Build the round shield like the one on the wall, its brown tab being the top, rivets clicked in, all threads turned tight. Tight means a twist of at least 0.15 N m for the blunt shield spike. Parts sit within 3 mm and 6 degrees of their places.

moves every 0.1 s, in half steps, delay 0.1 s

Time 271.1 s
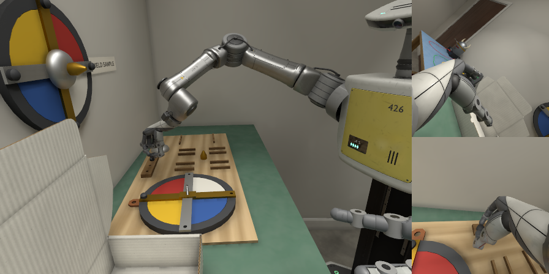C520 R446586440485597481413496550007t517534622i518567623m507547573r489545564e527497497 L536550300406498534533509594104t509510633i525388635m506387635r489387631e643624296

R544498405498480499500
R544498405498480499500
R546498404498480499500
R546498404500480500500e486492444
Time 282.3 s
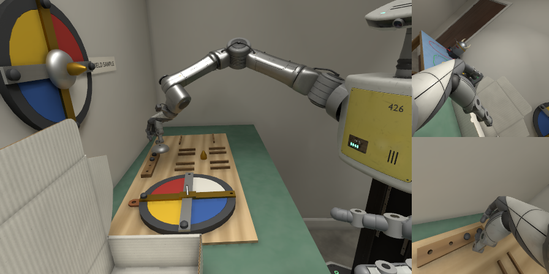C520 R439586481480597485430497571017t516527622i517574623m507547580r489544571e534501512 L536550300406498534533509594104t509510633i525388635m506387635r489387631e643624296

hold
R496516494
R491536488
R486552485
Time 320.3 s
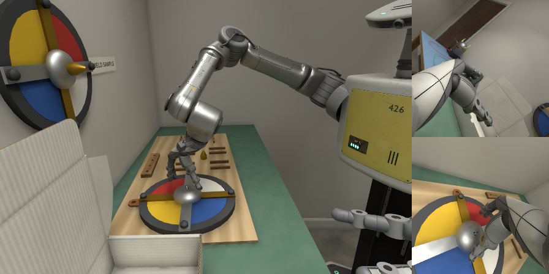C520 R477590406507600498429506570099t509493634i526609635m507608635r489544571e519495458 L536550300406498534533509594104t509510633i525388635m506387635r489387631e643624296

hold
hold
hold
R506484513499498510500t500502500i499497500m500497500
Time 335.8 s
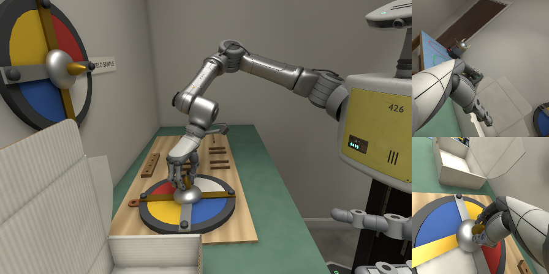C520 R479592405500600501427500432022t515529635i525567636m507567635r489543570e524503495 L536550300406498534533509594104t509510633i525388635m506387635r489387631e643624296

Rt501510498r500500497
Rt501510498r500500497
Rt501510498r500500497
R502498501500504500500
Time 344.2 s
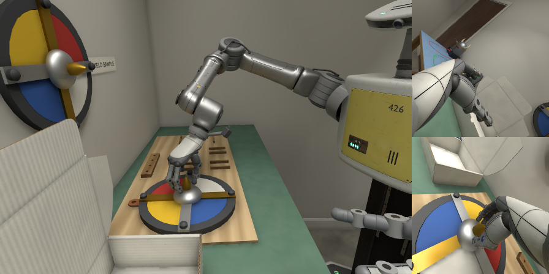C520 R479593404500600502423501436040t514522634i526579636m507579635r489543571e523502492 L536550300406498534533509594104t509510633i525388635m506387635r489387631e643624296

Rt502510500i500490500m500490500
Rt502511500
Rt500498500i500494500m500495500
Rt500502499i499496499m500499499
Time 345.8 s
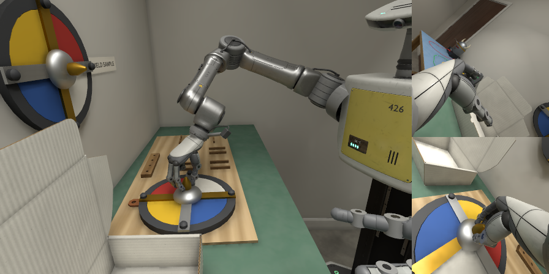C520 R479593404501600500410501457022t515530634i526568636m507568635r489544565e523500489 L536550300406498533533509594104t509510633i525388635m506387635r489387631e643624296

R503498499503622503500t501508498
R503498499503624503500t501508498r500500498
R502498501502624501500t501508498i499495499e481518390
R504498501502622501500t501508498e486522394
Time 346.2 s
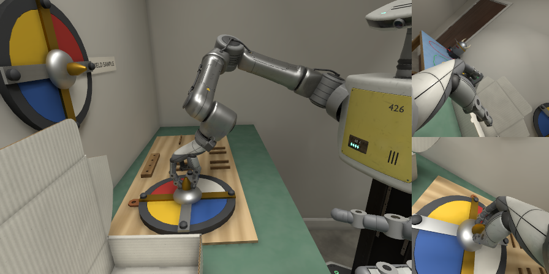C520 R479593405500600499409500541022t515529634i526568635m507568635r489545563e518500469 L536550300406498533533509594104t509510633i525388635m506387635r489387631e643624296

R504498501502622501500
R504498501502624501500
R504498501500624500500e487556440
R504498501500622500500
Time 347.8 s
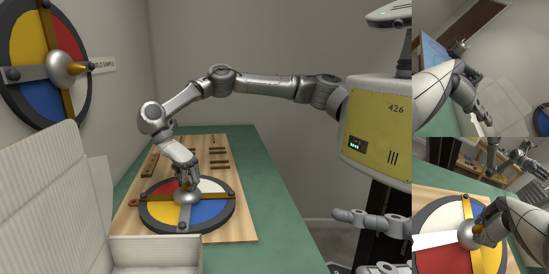C520 R479593404500600502572502430022t515530634i526568636m507568635r489545562e513523480 L536550300406498534533509594104t509510633i525388635m506387635r489387631e643624296

R501498503497622501500
R503498503497602503500
R503498503495574502500
R504498501497542503500
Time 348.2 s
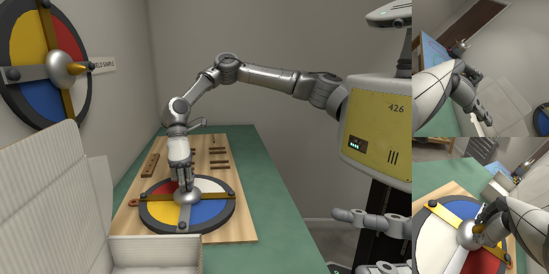C520 R479593404500600502498502400022t515530634i526568636m507568635r489545562e520513496 L536550300406498534533509594104t509510633i525388635m506387635r489387631e643624296

hold
hold
R501498503500500500500
Rt501506499i499496499m500498499
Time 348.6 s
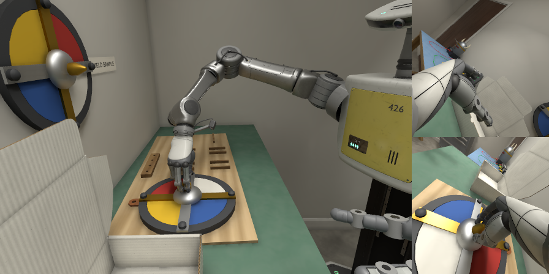C520 R479593404500600500479500402022t515530634i526568636m507568635r489545562e522509497 L536550300406498534533509594104t509510633i525388635m506387635r489387631e643624296

Rt500502500i500498500m500499500
Rt500499500i500500499m500501500
Ri500501500
Rt500499500m500501500
Rt500499500i500501500m500501500
Rt500497500i500502500m500503500
Rt499494500i499508500m500507500r500499502
Rt499493500i499509500m500509500r500499505
Rt499496500r500499506
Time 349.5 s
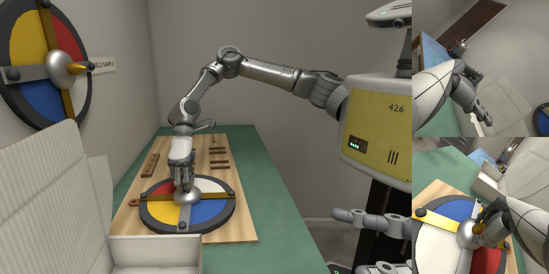C520 R479593404500600500479500402031t514526634i526573636m507573635r489545562e522509497 L536550300406498534533509594104t509510633i525388635m506387635r489387631e643624296

Rt500499500i500502499m500503500r500499506
Rr500499504
R503498499500498500500
R503498499500480500500r500500501
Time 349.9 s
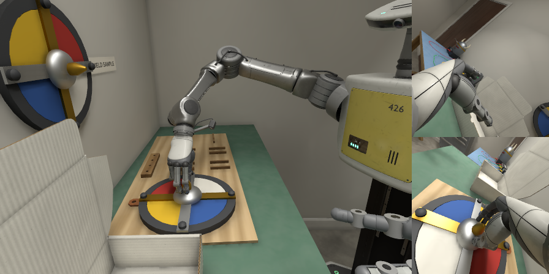C520 R479593404500600500479500402040t514522634i526579635m507579635r489543570e522509497 L536550300406498534533509594104t509510633i525388635m506387635r489387631e643624296

R502498501500456500500r500500501
R501500503500426500500
R501500503500402500500
R502500501501390498500
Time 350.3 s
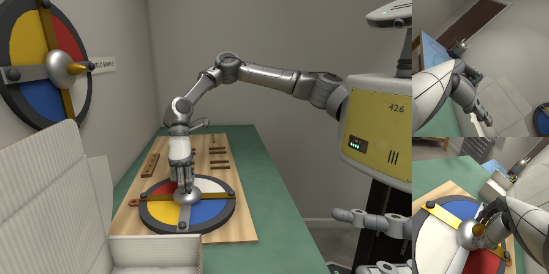C520 R479593404499600501509501400040t514522634i526579635m507579635r489543571e520516496 L536550300406498534533509594104t509510633i525388635m506387635r489387631e643624296

R503498499501386498500
R505498498501386498500e466530384
R504498499503386499500
R503496499502386501500
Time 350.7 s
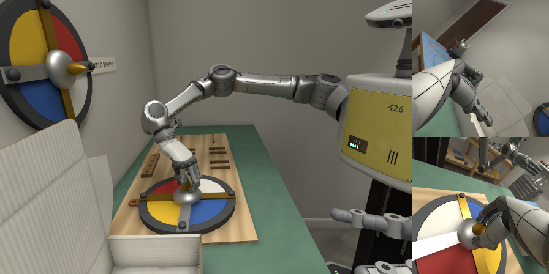C520 R479593404500600499577500437040t514522634i526579635m507579635r489543571e513525479 L536550300406498533533509594104t509510633i525388635m506387635r489387631e643624296

R503496499502386501500
R502498501504386501500
R503498503504388501500
R503496503504388501500e508468422
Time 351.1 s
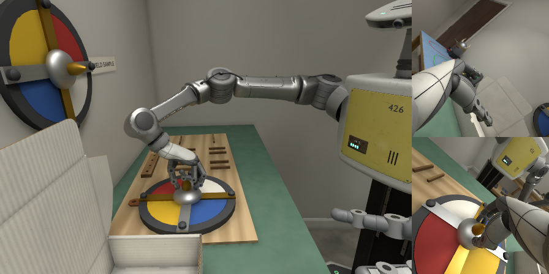C520 R479593404500600498599500513040t514522634i526579635m507579635r489543571e510526457 L536550300406498533533509594104t509510633i525388635m506387635r489387631e643624296

R501496503504386501500
R502496501503386503500
R501498503503386503500
R499496504501386503500
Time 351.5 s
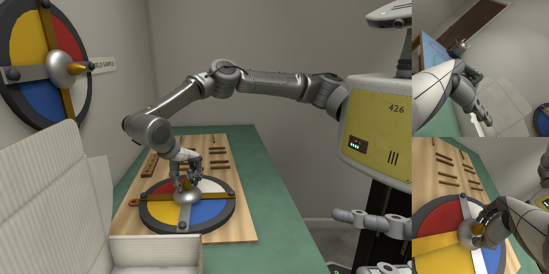C520 R479593404500600499560500580040t514522634i526579635m507579635r489543571e512519447 L536550300406498533533509594104t509510633i525388635m506387635r489387631e643624296

R499496504502386501500
R499496502502386501500
R499496502501386503500e513446534
R499496502499386502500
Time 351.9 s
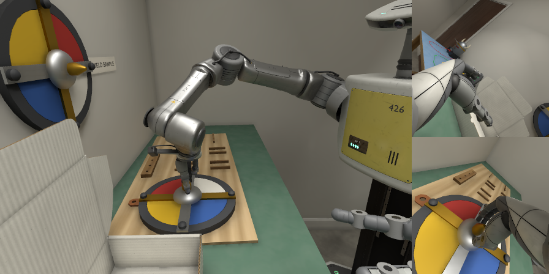C520 R479593404500600500483500598040t514522634i526579635m507579635r489543571e515508450 L536550300406498534533509594104t509510633i525388635m506387635r489387631e643624296

R501498503500388500500
R501498503500388500500
R501498503498388499500
R501496503498388499500e518486595
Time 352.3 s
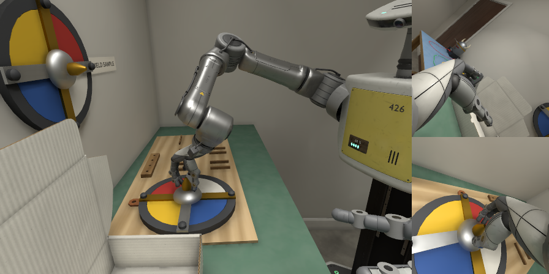C520 R479593404500600501416500555040t514522634i526579635m507579635r489543571e517499463 L536550300406498534533509594104t509510633i525388635m506387635r489387631e644624296

R501498503498388499500
R502498501498388499500
R503500503498392499500
R501498504496408499500
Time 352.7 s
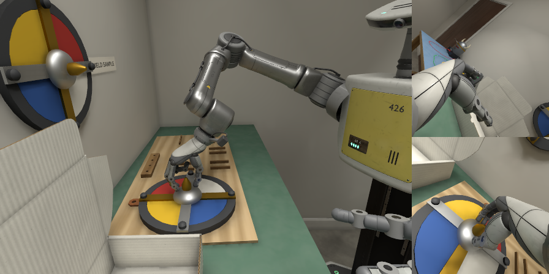C520 R479593404500600502402501478040t514522634i526579635m507579635r489543571e521498482 L536550300406498534533509594104t509510633i525388635m506387635r489387631e643624296

R499498504496430499500t500501500m500499500
R497498501496460499500t501504500i500496500m500495500e503520527
Rt501508500i500493500m500492500
Rt502510500i500490500m500490500
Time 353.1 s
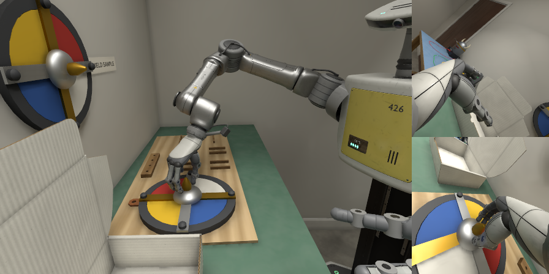C520 R479593404500600501427501432038t514523634i526578635m507578635r489543571e523502493 L536550300406498534533509594104t509510633i525388635m506387635r489387631e643624296

Rt502511500i500490500m500489500
R502498501t500498500i500496500m500495500
Rt500502499i499500500m500499499
Rt501507498i499499499m500498498r500500498
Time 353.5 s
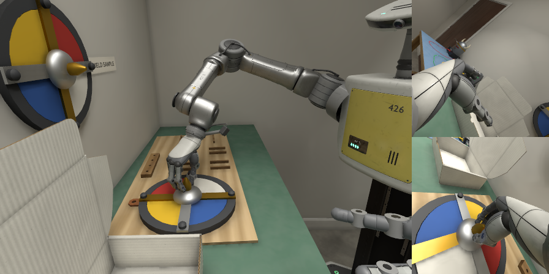C520 R479593404500600500427500432023t515529635i526569636m507568636r489543571e523503494 L536550300406498534533509594104t509510633i525388635m506387635r489387631e643624296

Rt501507499m500499499r500500497
Rt501506499r500500497
Rm500498499r500500497
Rt500505499r500501497
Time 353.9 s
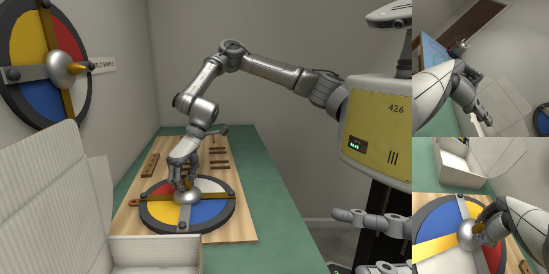C520 R479593404500600500427500432023t515530634i525570635m507569635r489543569e523503494 L536550300406498534533509594104t509510633i525388635m506387635r489387631e643624296

Rt500505499
Rt500505499r500501498
R502498501500518500500
R504498501500544500500
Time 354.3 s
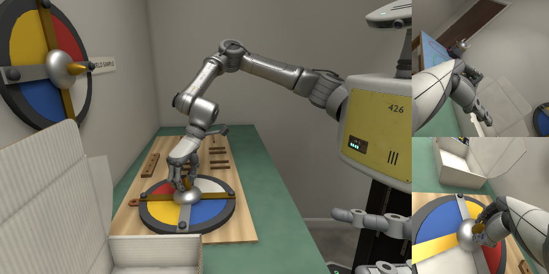C520 R479593404500600500427500432023t515530634i525570635m507569635r489544565e523503494 L536550300406498534533509594104t509510633i525388635m506387635r489387631e643624296

R502498501501576503500e486490455
R503498499501604503500t500506498i500497499m500497499
R500498500501620503500t500507498i500496499r500501499
R501496498501624503500t500507498r500501498
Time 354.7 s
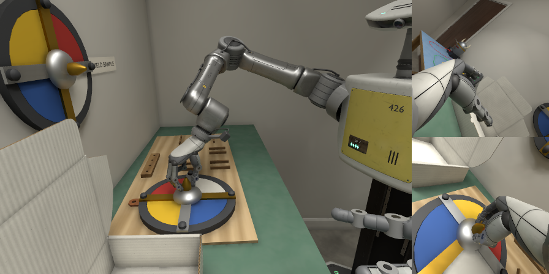C520 R479593405501600500403501474022t515530634i526570635m507568635r489544565e521500486 L536550300406498533533509594104t509510633i525388635m506387635r489387631e643624296

R501496498501624503500t500508499
R502496501502624501500t500508499e480518387
R504498501502624501500t500508499r500500499
R504498501502624501500t500508498e489530403
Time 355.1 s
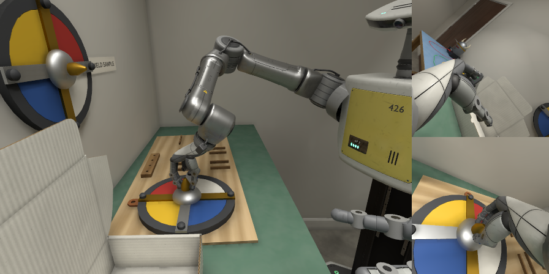C520 R478593404500600499418501558022t515530634i526569635m507567635r489545563e517501465 L536550300406498533533509594104t509510633i525388635m506387635r489387631e643624296

R504498501503624499500
R504498501503622499500
R503498503500624500500e486560455
R502498505500622500500
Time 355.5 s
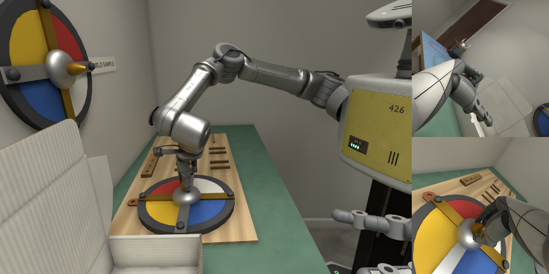C520 R479593404500600500492500600021t515531634i526570635m507567635r489545562e514509449 L536550300406498533533509594104t509510633i525388635m506387635r489387631e643624296

R503498503500622500500e488558485
R504498501500620500500
R503498503500622500500
R502498505498622499500
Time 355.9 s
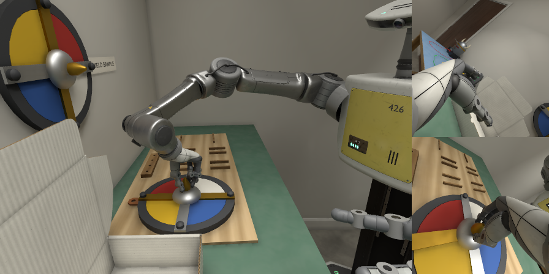C520 R479593404499600501571500570021t515531634i526570635m507567635r489545562e512520447 L536550300406498533533509594104t509510633i525388635m506387635r489387631e643624296

R502498505497622501500
R503498503497622501500e497516592
R503498503497622501500
R503498503496624501500
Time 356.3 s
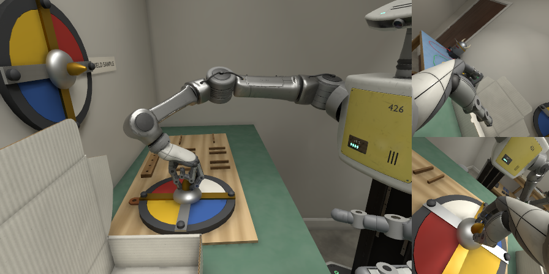C520 R479593404499600501600501491021t515530634i526569635m507567634r489545562e510526461 L536550300406498534533509594104t509510633i525388635m506387635r489387631e643624296

R503498503496624501500e521486622
R504498501496624501500t500507498m500500501
R504498501497622501500
R504498501497620501500
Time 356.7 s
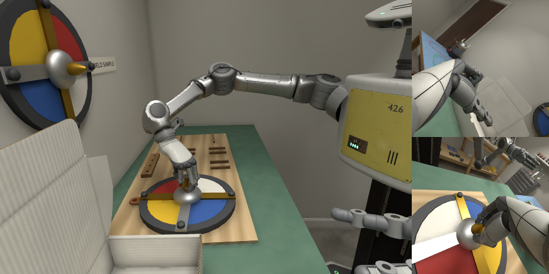C520 R478594404500600502557502418021t515530634i526569635m507567635r489545562e515522485 L536550300406498534533509594104t509510633i525388635m506387635r489387631e643624296

R504498499497604503500t500508499m500499500e533442550
R504498499495578502500
R505498498497546501500
hold
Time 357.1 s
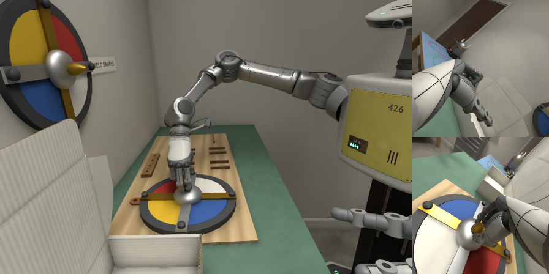C520 R479593404500600501488501401021t515530634i526569635m507567635r489545562e521511496 L536550300406498534533509594104t509510633i525388635m506387635r489387631e643624296

R503498499
Rt500506498
R502498501499500502500t500506498
Rt500502500i500499500m500499500
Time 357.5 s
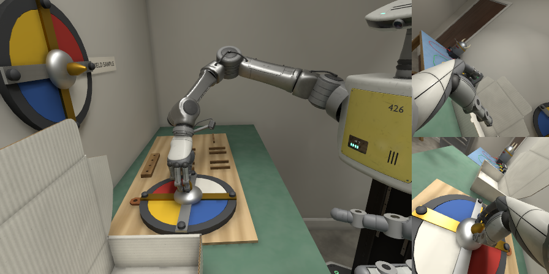C520 R479593404500600500480501402021t515531634i526569635m507567636r489545562e522509496 L536550300406498534533509594104t509510633i525388635m506387635r489387631e643624296

Rt500500501i500501500m500501500
Rt500499500
Ri500501500m500501500
Rt500499500i500501500m500502500
Rt500498500i500502500m500503500
Rt499495500i500506500m500507500r500499502
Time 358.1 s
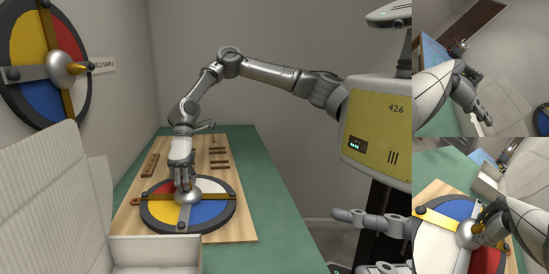C520 R478593404500600500479500402025t515528635i526571635m507569636r489545562e522509497 L536550300406498534533509594104t509510633i525388635m506387635r489387631e643624296

Rt499493499i500509500m500510499r500499505
Rt499495500m500508500r500499506
Rt500498500i499503500r500499506
hold
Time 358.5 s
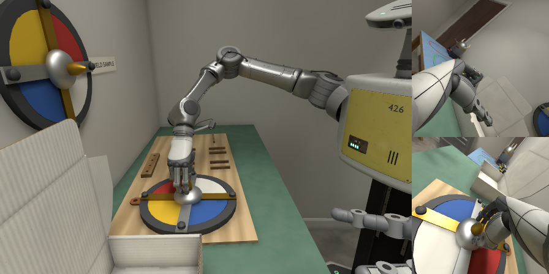C520 R479593404500600500479500402041t514522634i526580635m507579635r489544568e522509497 L536550300406498534533509594104t509510633i525388635m506387635r489387631e643624296

R504498501500498500500r500500503
R504498499500482500500
R503498499500458500500r500500501
R503500499500428500500
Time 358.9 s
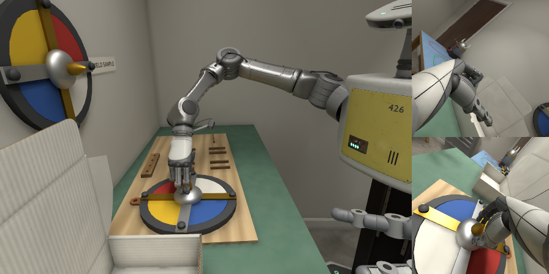C520 R479593404500600501488500401041t514522634i525579635m507579636r489544571e522510497 L536550300406498534533509594104t509510633i525388635m506387635r489387631e643624296

R503500499500402500500
R504500499501388498500
R505498498501386498500
R504498499501384498500e466530384
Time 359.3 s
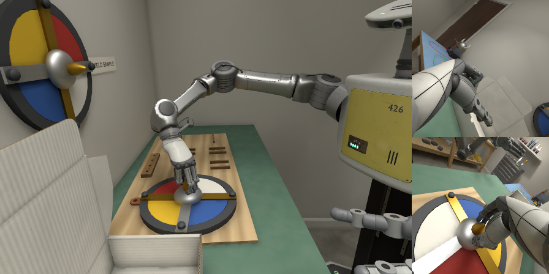C520 R479594404499600500554500416040t514522634i525579635m507579636r489544571e516522489 L536550300406498533533509594104t509510633i525388635m506387635r489387631e643624296

R504498499501384498500
R504496499502384501500
R504498501504386501500
R504496501504384501500
